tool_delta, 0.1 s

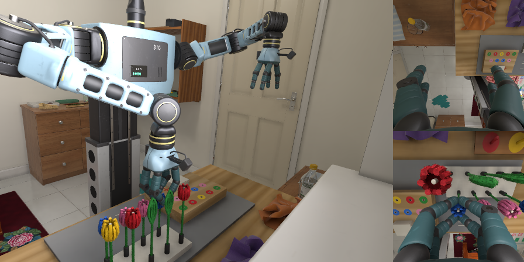R -68 323 534, 0 100 0, -64 0 -77, 0, tips 19 -7 131, 19 7 131, -19 7 131, -19 -7 131. L 265 60 918, 0 100 0, -65 0 -76, 112, tips 19 66 131, 19 -66 131, -19 -66 131, -19 66 131. Base. Camera 465, 2 27 96, 100 -7 0

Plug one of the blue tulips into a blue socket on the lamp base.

R500500502500500500500t500508496i500488494m500488494r500513494 L500500500
